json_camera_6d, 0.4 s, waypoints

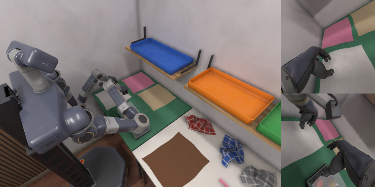R -149 22 1115, 6 71 70, 42 -65 63, 87, tips 15 -4 124, 24 98 125, 6 98 125, -10 40 66, -22 39 59. L -243 -62 1269, 6 72 69, -52 62 -60, 34, tips 15 -22 124, 24 -71 126, 6 -71 125, -10 -40 66, -22 -39 59. Base. Camera 915, -6 -72 -69
{"right": {"position": [-0.149, 0.022, 1.115], "rotation": [-0.906, -0.258, 0.336, 0.420, -0.650, 0.633], "gripper": 0.087, "thumb": [0.015, -0.004, 0.124], "index": [0.024, 0.098, 0.125], "middle": [0.006, 0.098, 0.125], "ring": [-0.010, 0.040, 0.066], "little": [-0.022, 0.039, 0.059]}, "left": {"position": [-0.243, -0.062, 1.269], "rotation": [0.855, 0.322, -0.407, -0.516, 0.615, -0.596], "gripper": 0.034, "thumb": [0.015, -0.022, 0.124], "index": [0.024, -0.071, 0.126], "middle": [0.006, -0.071, 0.125], "ring": [-0.010, -0.040, 0.066], "little": [-0.022, -0.039, 0.059]}, "base": [0.000, 0.000, 0.000]}

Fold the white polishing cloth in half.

{"right": {"position": [-0.149, 0.022, 1.116], "rotation": [-0.905, -0.257, 0.339, 0.421, -0.651, 0.632], "gripper": 0.087, "thumb": [0.015, -0.004, 0.124], "index": [0.024, 0.098, 0.125], "middle": [0.006, 0.098, 0.125], "ring": [-0.010, 0.040, 0.066], "little": [-0.021, 0.039, 0.058]}, "left": {"position": [-0.243, -0.061, 1.269], "rotation": [0.855, 0.321, -0.408, -0.516, 0.616, -0.595], "gripper": 0.033, "thumb": [0.015, -0.022, 0.124], "index": [0.024, -0.071, 0.126], "middle": [0.006, -0.071, 0.125], "ring": [-0.010, -0.040, 0.066], "little": [-0.021, -0.039, 0.059]}, "base": [-0.077, 0.010, 0.122]}
